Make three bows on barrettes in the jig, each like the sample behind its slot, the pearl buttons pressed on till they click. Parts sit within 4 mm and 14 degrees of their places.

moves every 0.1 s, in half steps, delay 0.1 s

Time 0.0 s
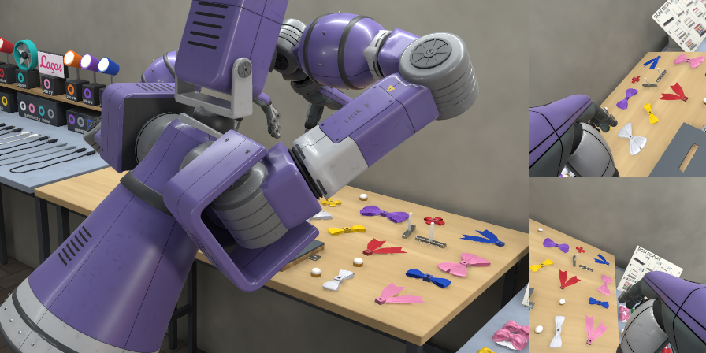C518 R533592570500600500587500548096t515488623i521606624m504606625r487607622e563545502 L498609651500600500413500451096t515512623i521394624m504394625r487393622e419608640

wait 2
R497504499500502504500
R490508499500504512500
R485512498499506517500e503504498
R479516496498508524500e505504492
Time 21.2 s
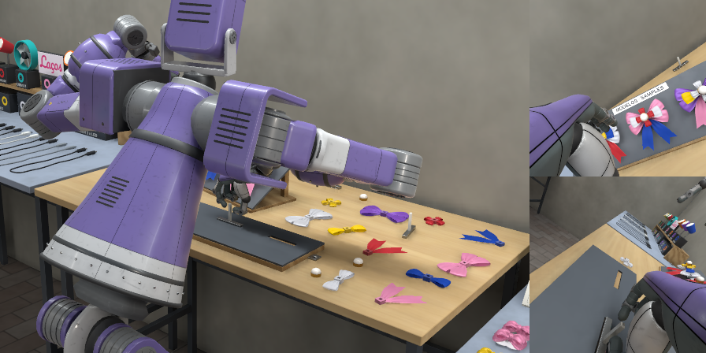C518 R484660664491599509427487567012t517528606i518566608m506543572r490540564e571614606 L439609726500600500438500421096t515512623i521394624m504394625r487393622e371608685

hold
hold
R500488500
R503472501
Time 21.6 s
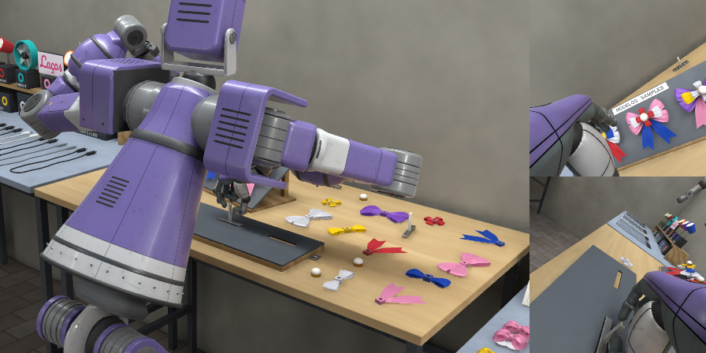C518 R484660664491599509427487567012t517528607i518566608m506544574r490540566e571614606 L439609726500600500438500421096t515512623i521394624m504394625r487393622e371608685

R509456504499502498500t500503499i500497499
R524448509497508499500t500501500i500499500
R552454520497516502500t500503499i500497499r500500499
R579468530497522502500t500500501i500501500r500500501e526462458
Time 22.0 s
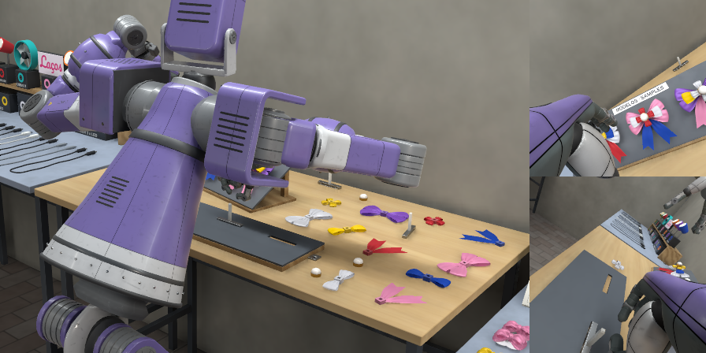C518 R488650665492599509430488570009t517530606i518564608m506544574r490540566e573608606 L439609726500600500438500421096t515512623i521394624m504394625r487393622e371608685

R599482534497528502500r500500501e526466447
R610494532494532501500t500499500i500501500r500500501
R618502529492532502500
R618506525495532503500
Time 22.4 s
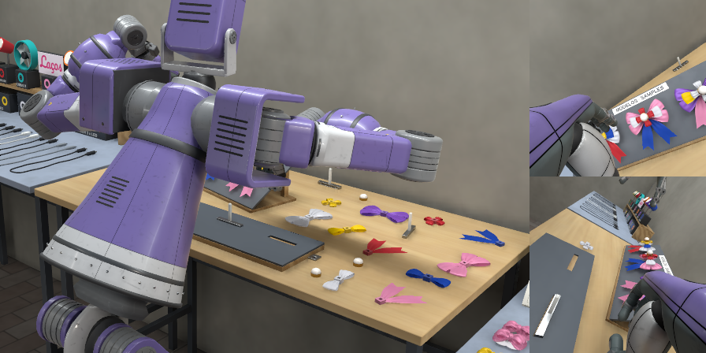C518 R510647672492599507447490584010t517530607i518565607m506544574r490540567e578602596 L439609726500600500438500421096t515512623i521394624m504394625r487393622e371608685

R621508518495532503500
R619510512495532503500
R621510507495534503500e507488454
R619510503495534503500
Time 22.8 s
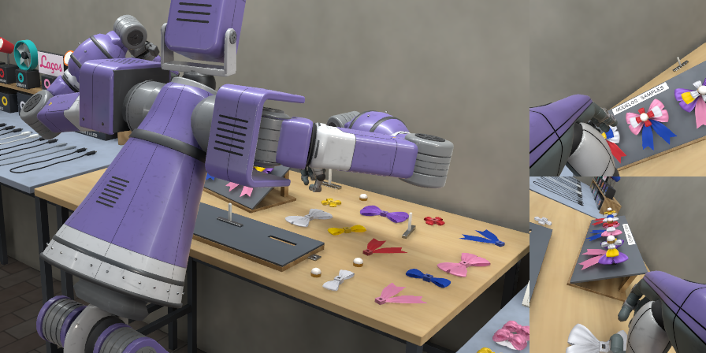C518 R539649676490599504472493596010t517529606i518565607m506544574r490540567e581600582 L439609726500600500438500421096t515512623i521394624m504394625r487393622e371609685

R622510497496536505500
R622512490496536505500
R620512482496538505500
R618512476497542507500
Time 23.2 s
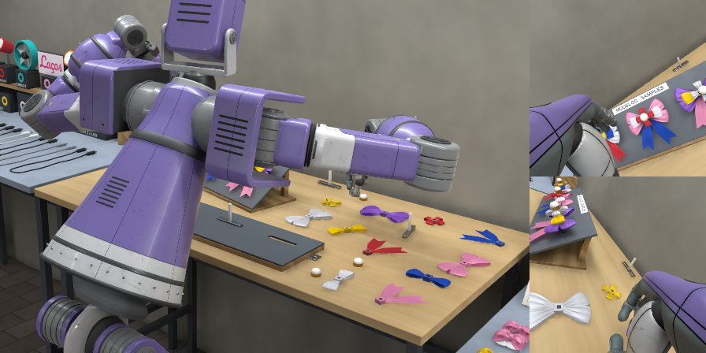C518 R562651674487599504495495600010t517529606i518565607m506544574r490540567e581599576 L439609726500600500438500421096t515512623i521394624m504394625r487393622e371608685

R615512470497544507500e499492463
R613516467497546507500e499492471
R603516466497546507500e498496473
R588518468498542508500e498500480
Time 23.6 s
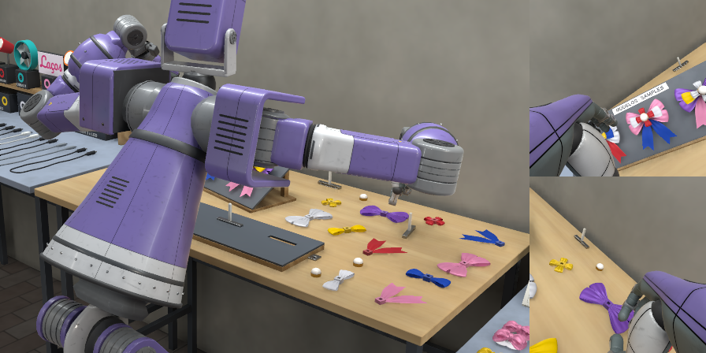C518 R586654668483598507528498596010t517529606i518565607m506544574r490540567e581598568 L439609726500600500438500421096t515512623i521394624m504394625r487393622e371608685

R559514478500528504500
R535510488501518502500
R516508495
hold
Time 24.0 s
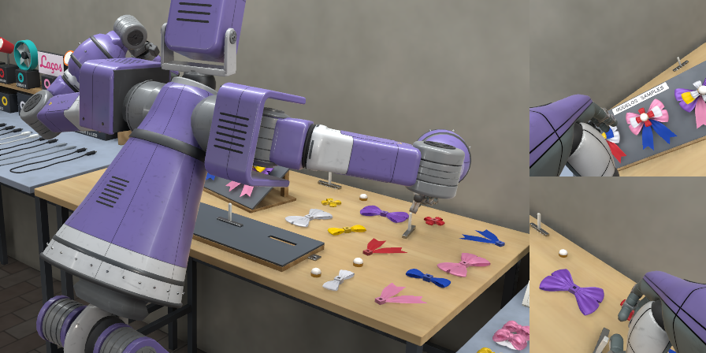C518 R598657664481598510546500589010t517529606i518565607m506544574r490540567e580599565 L439609726500600500438500421096t515512623i521394624m504394625r487393622e371608685

hold
hold
hold
R492504498500502500500
R486508497
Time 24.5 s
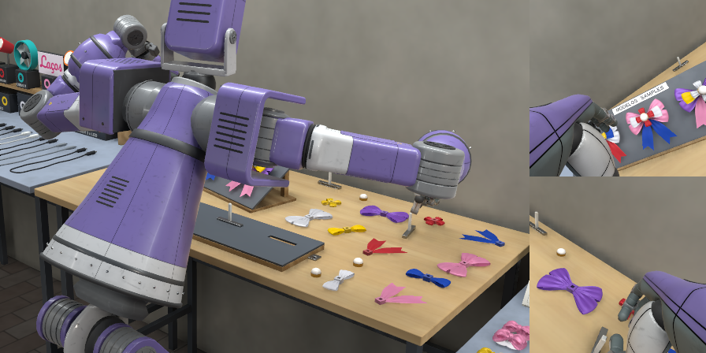C518 R598657664482598510546500589010t517529606i518565607m506544574r490540567e580599565 L439609726500600500438500421096t515512623i521394624m504394625r487393622e371608685

R484514496500502500500
R484518496
R490520495498502501500
R496516498
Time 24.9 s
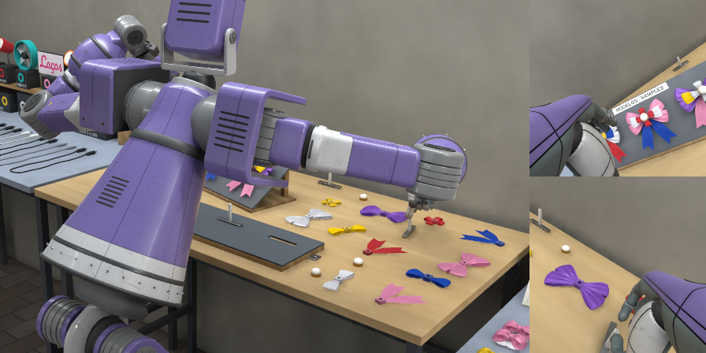C518 R594661663481598510548500588010t517529606i518565607m506544574r490540567e580600563 L439609726500600500438500421096t515512623i521394624m504394625r487393622e371608685

R498514501
R498510501
hold
hold
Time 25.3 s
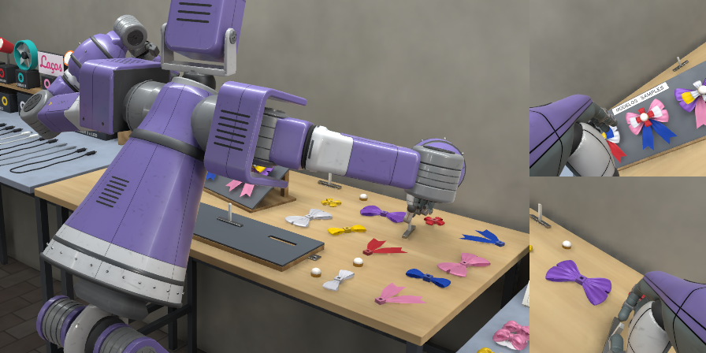C518 R594663663481598510548500588010t517529606i518565607m506544574r490540567e580600564 L439609726500600500438500421096t515512623i521394624m504394625r487393622e371608685

Rt500502500i500498500
Rt500505500i500495500
hold
Ri500495500
Ri500495500
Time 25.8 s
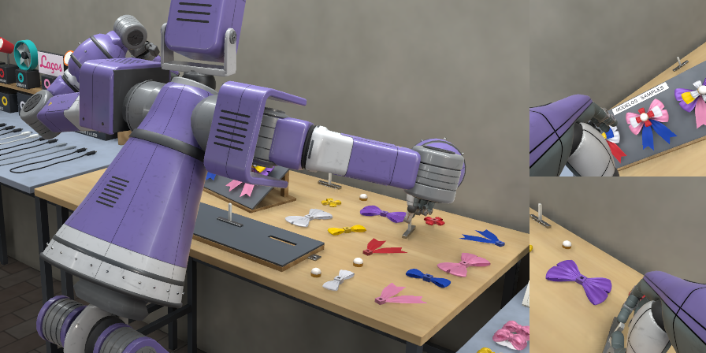C518 R594663663481598510548500588004t517534606i518561608m506544574r490540567e580600564 L439609726500600500438500421096t515512623i521394624m504394625r487393622e371608685

Rt500501500
Rt500502500i500495500
Rt500503500i500495500
Rt500503500i500495500
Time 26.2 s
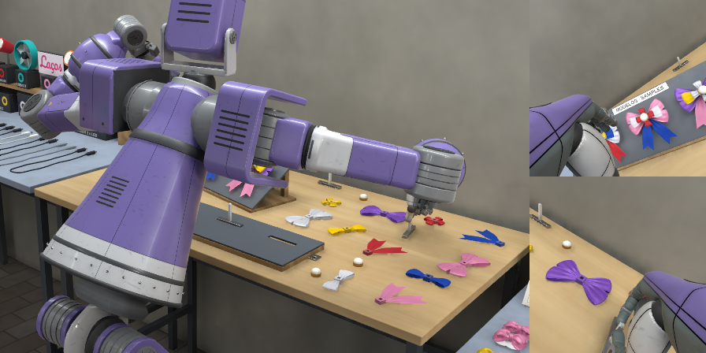C518 R594663663481598510548500588000t517535606i519556608m506544574r490540567e580600564 L439609726500600500438500421096t515512623i521394624m504394625r487393622e371608685

Rt500499500i500499500
Rt501503498i501496497m500500499r500500498
Rt501507495i502493494m500500497r500500497
Rt501510494i502491494
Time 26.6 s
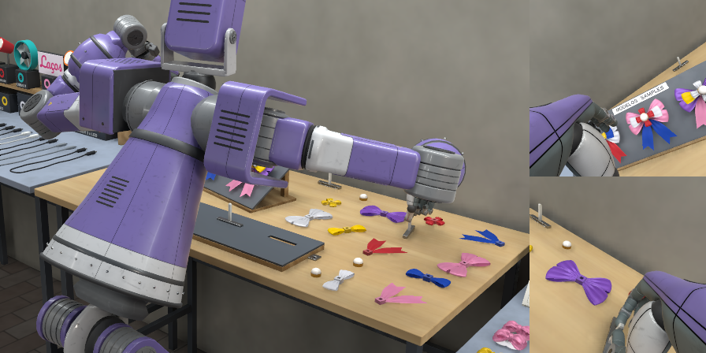C518 R594663663481598510548500588000t518536606i519554608m507544573r490540566e580600564 L439609726500600500438500421096t515512623i521394624m504394625r487393622e371608685

Rm500500497r500500497
Rt501510495i501490495m500500497r500500497
Rm500500497
Rm500500497r500500497
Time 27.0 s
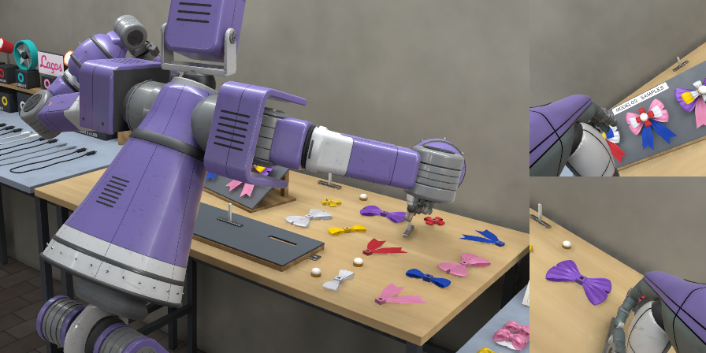C518 R594663663481598510548500588000t518537606i520553608m507544569r490540561e580600564 L439609726500600500438500421096t515512623i521394624m504394625r487393622e371608685

Rm500500497
Rm500500497r500501497
R500500500
R500490500m500500497r500501497
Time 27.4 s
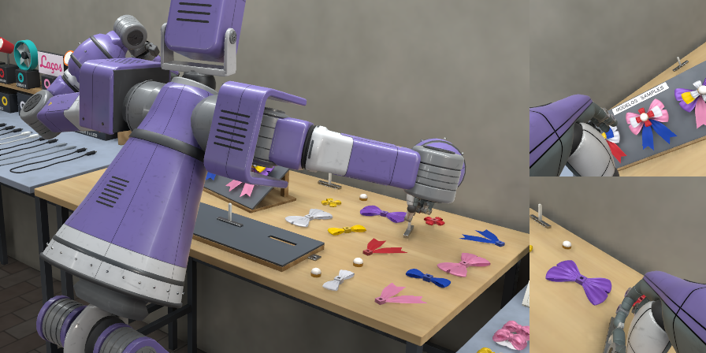C518 R594663663481598510548500588000t517537606i521553608m507544566r490541559e580600564 L439609726500600500438500421096t515512623i521394624m504394625r487393622e371608685

R499478498
R492470498500496500500
R481470495501488502500t502510495m500501499r500501499
R458480488503474505500
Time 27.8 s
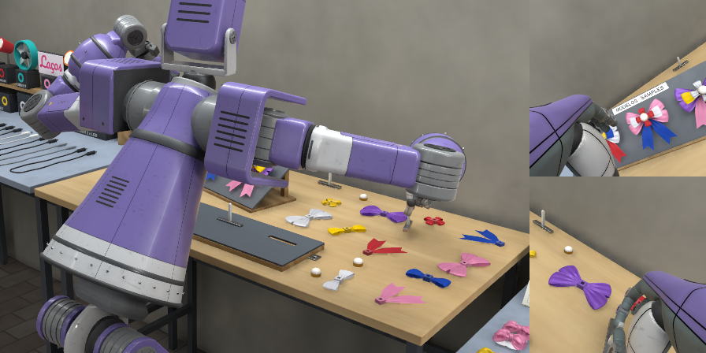C518 R593658662481598509546500589000t517537606i521553608m507544563r490542556e580599563 L439609726500600500438500421096t515512623i521394624m504394625r487393622e371608685

R431488483504460511500
R409492477504448514500
R397492476502442515500
R387492475501436518500
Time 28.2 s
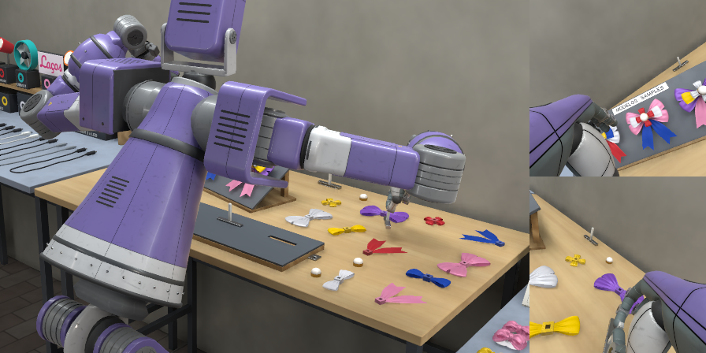C518 R577655658472596504517500599000t518537606i521553608m507545563r490543556e579599559 L439609726500600500438500421096t515512623i521394624m504394625r487393622e371608685

R387490475500436519500e503502517
R387490475497436518500e505506527
R387490475496436516500
R385492476494436517500
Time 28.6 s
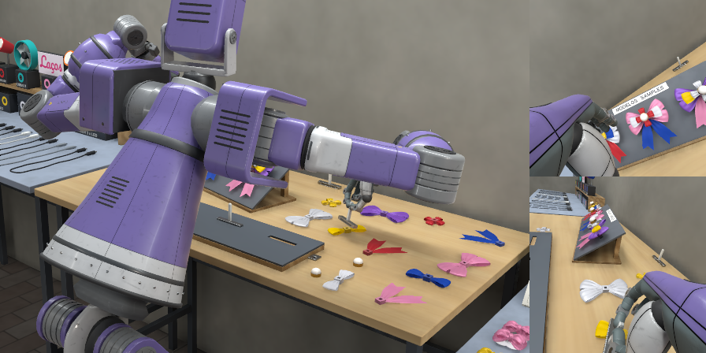C518 R553653652462592488471500596000t518537606i521553608m507545563r490543556e580600561 L439609726500600500438500421096t515512623i521394624m504394625r487393622e371608685

R386492477491436517500
R396492478489442513500
R407494481490448511500e499514568
R431502486492462507500e496512556
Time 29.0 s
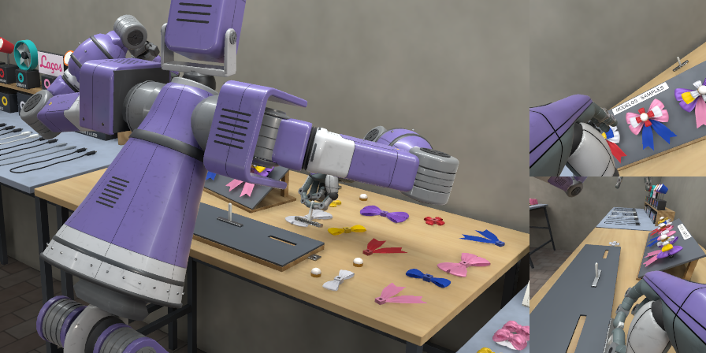C518 R530651646463586466432500574000t518537606i521553608m507545563r490543556e580604573 L439609726500600500438500421096t515512623i521394624m504394625r487393622e371608685

R454510490494476506500e495514538
R478518495498488504500e496510521
R495522499e498508508
R500516500t503510495i501490493r500501500e498506501
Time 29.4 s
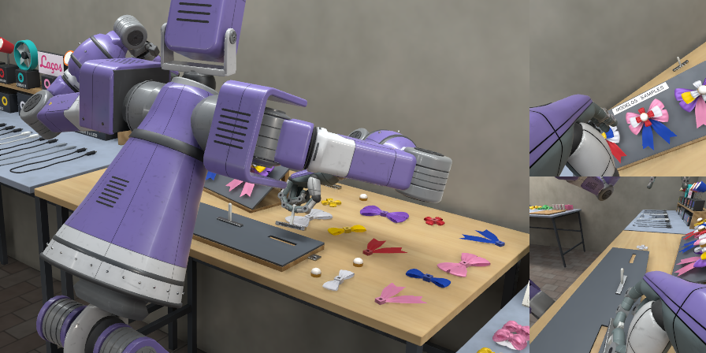C518 R521654644466584457421500562000t518537606i521553608m507545563r490543556e579607582 L439609726500600500438500421096t515512623i521394624m504394625r487393622e371608685

hold
hold
hold
R489502490496502498500
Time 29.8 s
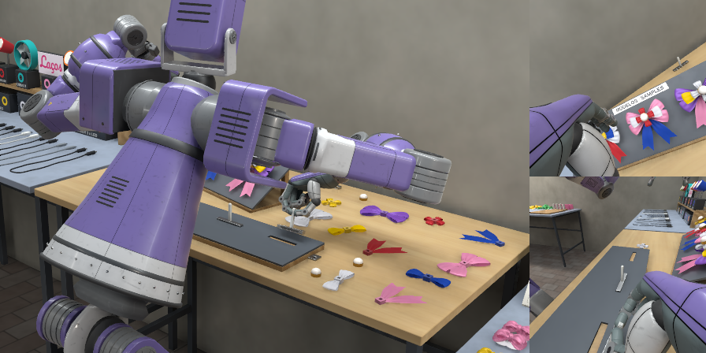C518 R521655644466584457421500562000t519536606i519553608m507545563r490544556e579608582 L439609726500600500438500421096t515512623i521394624m504394625r487393622e371608685

R477506481492502498500
R476510479492502498500
R481512484495502499500
R489510490
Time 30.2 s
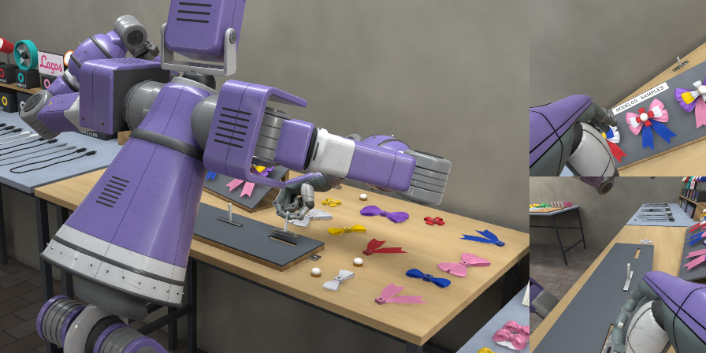C518 R517657641467582454422504563000t519536606i519553608m507545563r490544556e579608581 L439609726500600500438500421096t515512623i521394624m504394625r487393622e371608685

R496510498
R501508502
R502506503
R504504502
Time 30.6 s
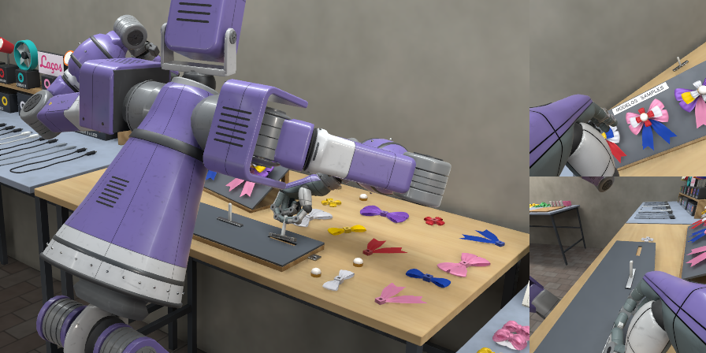C518 R516658640467582454422504563000t519536606i519553608m507545563r490544556e579609581 L439609726500600500438500421096t515512623i521394624m504394625r487393622e371608685

R501502502502500496500
R497500499511498491500
R495498496520498486500
R493498492525496480500
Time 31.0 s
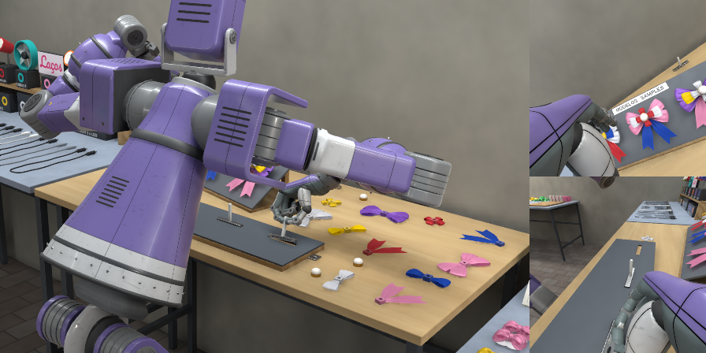C518 R516659640471586458422504563000t519536606i519553608m507545563r490544556e579609581 L439609726500600500438500421096t515512623i521394624m504394625r487393622e371608685

R490498492527496479500
R490500495528496481500
R490500495526498485500t500510495
R495502496522498498500
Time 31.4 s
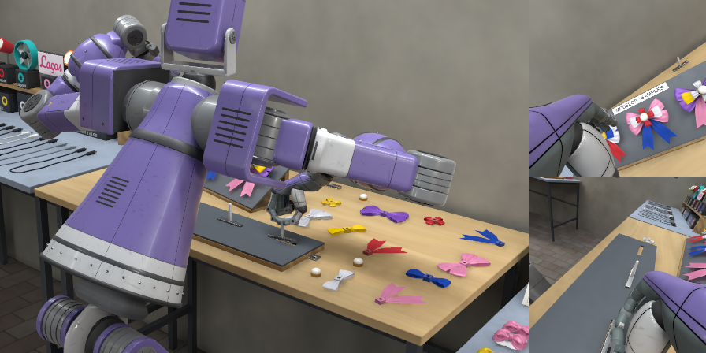C518 R515659639485596475421503561000t519536606i519553608m507545563r490544556e580606576 L439609726500600500438500421096t515512623i521394624m504394625r487393622e371608685

R501506495520500509500
R504508495513500511500
R502506496507500508500
hold
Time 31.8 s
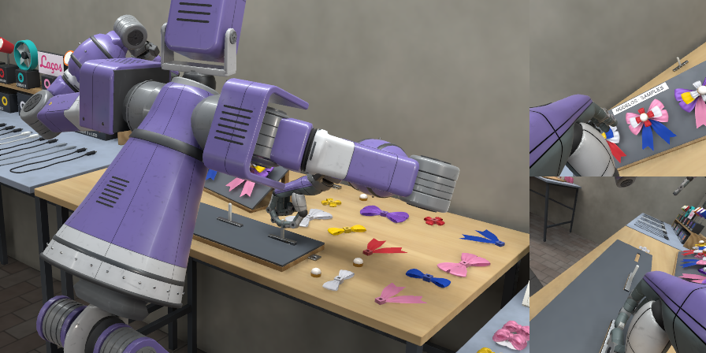C518 R515660639481597487421492561000t519536606i519553608m507545563r490544556e579607567 L439609726500600500438500421096t515512623i521394624m504394625r487393622e371608685

R500502500
hold
hold
Rt500505498i501495497
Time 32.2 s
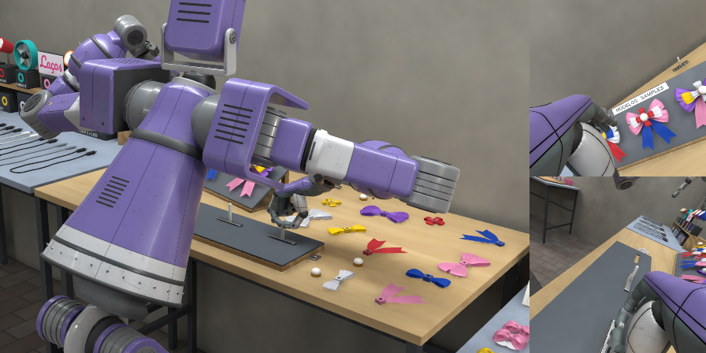C518 R515660638480597487421492561000t519536606i519553608m507545563r490544556e579607567 L439609726500600500438500421096t515512623i521394624m504394625r487393622e371608685

Rt500500499i500499500
Rt500499500i500501500
Rt500498500i500502500
Rt500498500i499503500
Rt500497501i499503500
Rt499492501i498511500m500499504r500498504
Rm500498507r500497506
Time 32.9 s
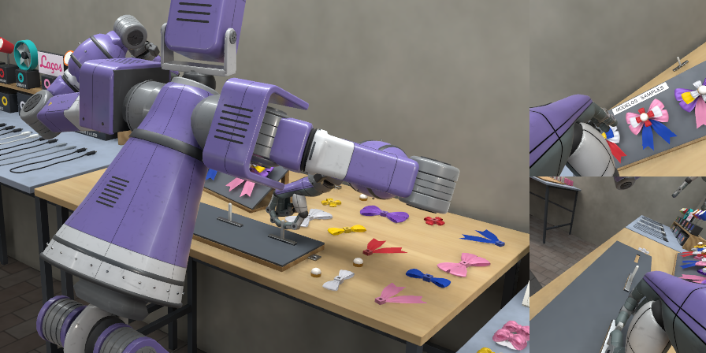C518 R515660639480597487421492561002t519533606i519556608m507545563r490544556e579607567 L439609726500600500438500421096t515512623i521394624m504394625r487393622e371608685

Rt499497500i499508500m500498508r500497507
Rm500500506r500499506
Rm500501505r500500504
Rr500500503
